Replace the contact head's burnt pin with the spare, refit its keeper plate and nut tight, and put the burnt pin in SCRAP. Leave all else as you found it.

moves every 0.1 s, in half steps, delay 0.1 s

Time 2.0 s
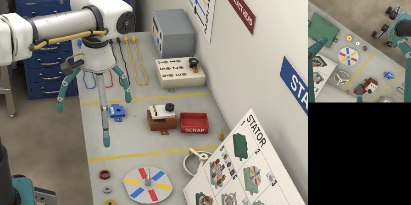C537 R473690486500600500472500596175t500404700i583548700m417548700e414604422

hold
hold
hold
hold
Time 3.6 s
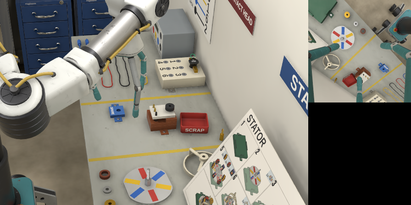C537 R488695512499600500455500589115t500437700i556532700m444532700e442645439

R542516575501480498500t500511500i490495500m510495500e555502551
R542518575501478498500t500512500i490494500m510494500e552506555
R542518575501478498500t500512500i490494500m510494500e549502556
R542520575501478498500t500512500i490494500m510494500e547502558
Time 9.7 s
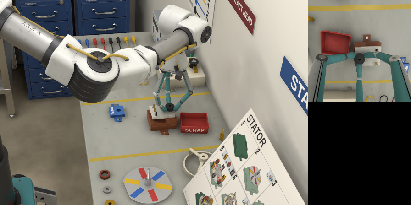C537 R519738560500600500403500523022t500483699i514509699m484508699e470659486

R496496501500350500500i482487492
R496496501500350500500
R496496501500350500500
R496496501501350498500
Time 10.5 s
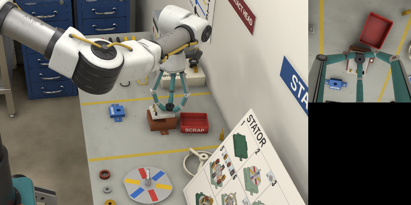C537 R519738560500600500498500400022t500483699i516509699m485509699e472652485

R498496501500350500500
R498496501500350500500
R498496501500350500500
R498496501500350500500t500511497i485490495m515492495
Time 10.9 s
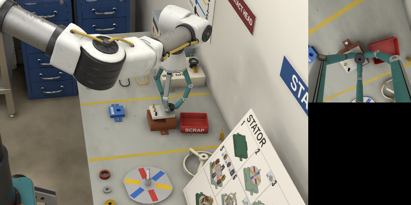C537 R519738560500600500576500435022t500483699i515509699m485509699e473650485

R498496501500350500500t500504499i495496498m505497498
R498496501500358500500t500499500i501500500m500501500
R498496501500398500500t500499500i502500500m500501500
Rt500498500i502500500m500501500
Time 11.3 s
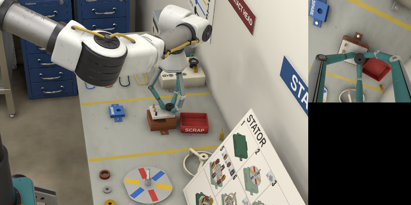C537 R519738560500600500600500507024t500482699i515510699m483509699e474647485

R498496501500480500500t500498500i502501500m499501500
Rt500495500i504502500m496503500
Ri504502500
hold
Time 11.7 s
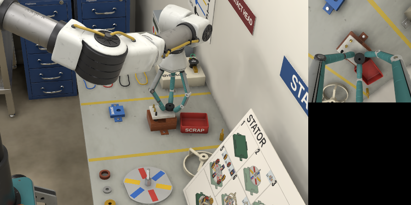C537 R519737560500600500592500540029t500479699i518511700m481510700e474647485

R498498499500528500500t500499500
R498498499500574500500i501500500
R496498499500616500500
R496498501500638500500
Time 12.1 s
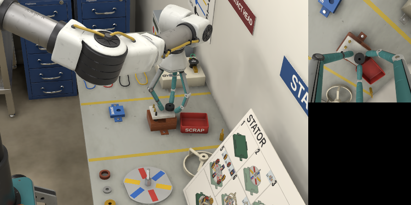C537 R519737560500600500595500532037t500475699i521513700m478513700e474647485

R498498501500646500500
R498498501500648500500
R498498501500648500500
R498496501500650500500
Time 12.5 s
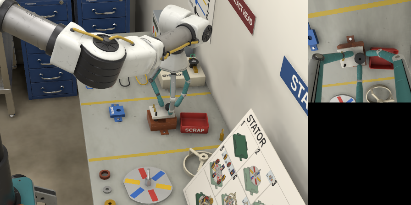C537 R519738560500600500584500445037t500475699i522513700m478513700e473649485

R498498501498650499500
R498498501498650499500
R498498501500648500500e492524500
R498496501501648498500
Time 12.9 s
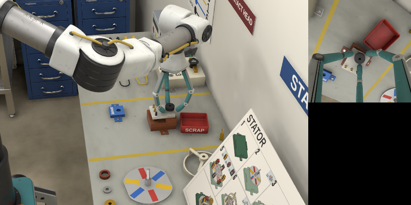C537 R519738560500600500510500401037t500475699i522513700m478513700e473651485

R496498501500648500500
R498498501500650500500
R498498501500650500500
R498498501500650500500
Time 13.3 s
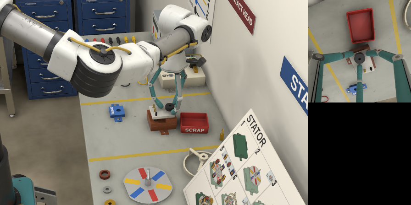C537 R519738560500600500430500429037t500475699i522513700m478513700e471655485

R498496501500648500500
R498498501500648500500
R498496501500648500500
R498498501500648500500
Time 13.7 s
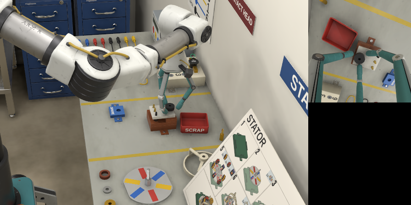C537 R519738560500600500400500509037t500475699i522513700m478513700e470658486

R498498501500650500500
R498498501500650500500
R496498501499650502500t500504500i495498500m505497500
R498498501500648500500
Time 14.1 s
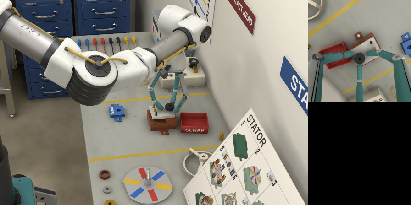C537 R519738560500600500444500583037t500475699i522513700m478513700e469662486

R498498501500622500500t500504500i496497500m505497500
R498498501500576500500t500504500i496497500m505497500
Rt500504500i496497500m501499500
Rt500499500i495498500
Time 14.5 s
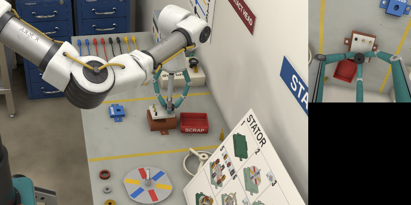C537 R519738560500600500510500600027t500479699i517510700m483510700e467665487

Rt500507498i490495497m511493496
Rt500514495i482490492m520488492
Rt500516495i480489491m522487491
hold
R498496501498472499500t500514496m521488492
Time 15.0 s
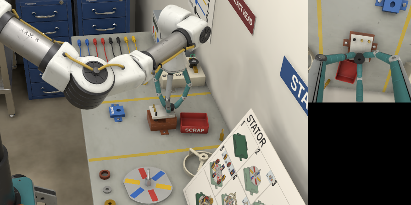C537 R519738560500600500518500598023t500482699i515509699m484509700e467665487

R498496501498426499500
R498496499500384500500i482488492
R498496499500360500500
R498496501500352500500
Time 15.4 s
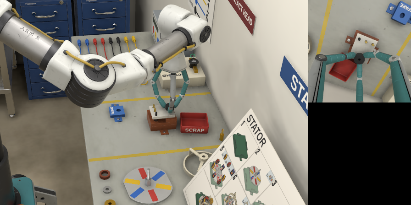C537 R519738560500600500484500599022t500482699i514509699m484509700e468664487

R498496501500350500500
R498496501500350500500
R498496501500350500500
R498496501501350498500i481489492m521489491
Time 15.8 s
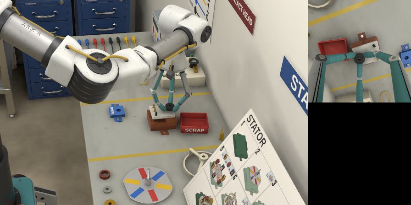C537 R519738560500600500420500560022t500482699i515508699m484509700e470660486

R498496501500350500500
R498496501500350500500
R498496501500350500500
R498496501500350500500
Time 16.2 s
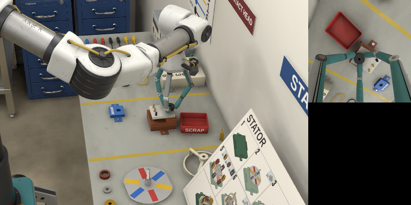C537 R519738560500600500406500465022t500482699i515508699m485509699e471656486

R498496501500350500500
R497496503500350500500
R497496503500350500500
R498496501500350500500
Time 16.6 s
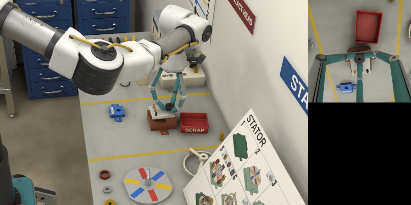C537 R519738560500600500468500405022t500482699i515508699m485510699e472653485

R498496501500350500500
R498496501500350500500
R496496501500350500500
R496496501500350500500
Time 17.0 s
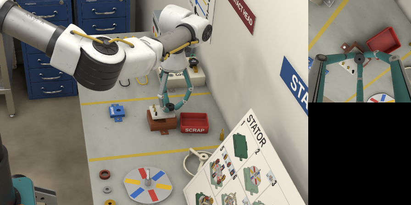C537 R519738560500600500544500410022t500482699i515508699m485510699e473650485

R496496501500350500500
R496496501500350500500t500507498i490495497m510494497
R496496501500350500500t500499500i500500501m500499500
R498496501500376500500i501500500m499500500
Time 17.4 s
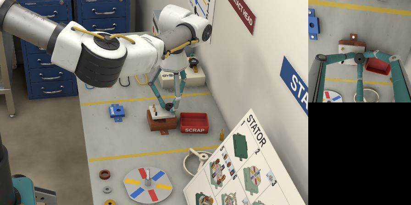C537 R519738560500600500599500489023t500482699i515509699m485510699e474648485

R498496501500424500500t500498500i501500500m499501500
R498498501500466500500t500498500i502500499
Rt500497500i502500499m499502499
Rt500495500i505502499m496502499
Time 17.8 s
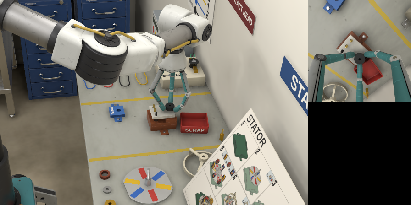C537 R519737560500600500591500542028t500479699i517510700m482511700e474646485

Rt500497500
R498496501500508500500i503502500m497501500
R498496501500550500500
R498498501500596500500t500499500
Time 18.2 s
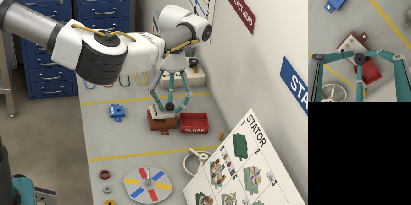C537 R519737560500600500591500542037t500475699i522512699m479513699e474646485

R498498501500630500500
R498498501500644500500
R498496499500650500500
R498498499500650500500
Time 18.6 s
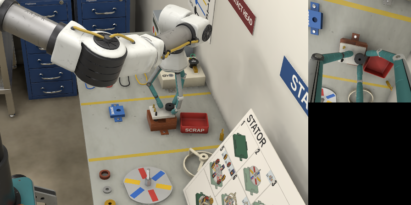C537 R519737560500600500599500489038t500474699i522512699m478513699e474648485

R496498501500650500500
R498498501500650500500
R498498501500650500500
R498498501500650500500
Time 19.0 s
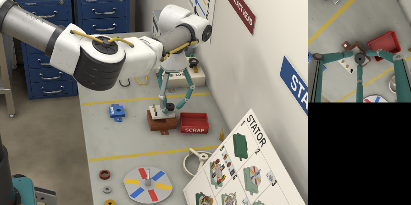C537 R519737560500600500554500416038t500474699i522512699m478513699e473650485

R498498501500650500500
R498496501500650500500e491522502
R498496501500650500500
R496498501500650500500
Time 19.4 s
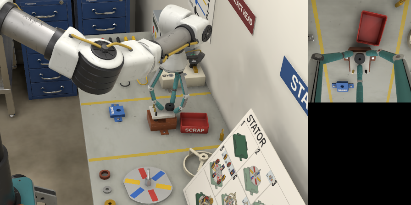C537 R519737560500600500469500405038t500474699i522512699m478513699e472653485

R498498501498650499500
R498498501500650500500
R498496501500648500500
R498498501500648500500
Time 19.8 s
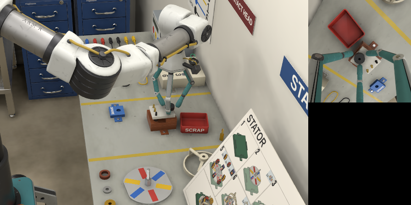C537 R519737560500600500403500475038t500474699i522512699m478513699e471657486

R498496501500650500500
R498498501500650500500
R498498501500650500500
R498496501500650500500t500502500i498499500m501499500
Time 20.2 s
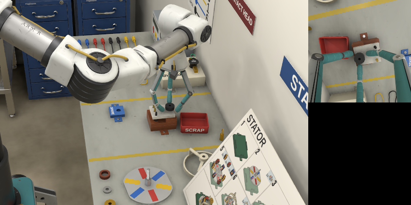C537 R519737560500600500419500559038t500474699i522512699m478513699e469660486

R498498501500650500500t500504500i496498500m503498500
R498498501500642500500
R496498501500600500500t500504500i497498500m503498500
R498496501500554500500t500504501i497498501m503498501
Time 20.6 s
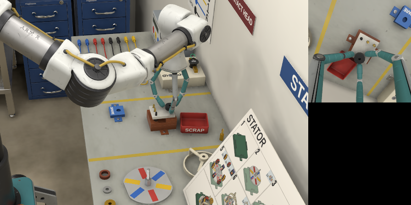C537 R519737560500600500494500600031t500478699i519511699m481511699e468664487

Ri497498501m503498501
Rt500499500i496498500m504497500
Rt500505498i495498498m505497498
Rt500514495i485492494m515491494
